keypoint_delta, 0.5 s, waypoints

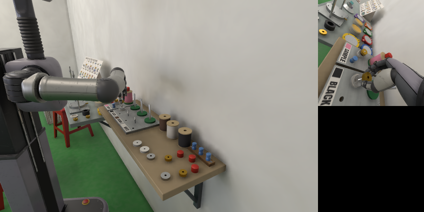R -219 391 1047, 0 100 0, 1 0 100, 20, tips 12 22 105, 21 55 105, 5 55 105, -8 36 47. Base. Camera 462, 0 38 93, 100 1 0

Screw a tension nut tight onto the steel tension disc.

R501503499499500515499500486t501512497i498494498m501495498r500500500 B500500500
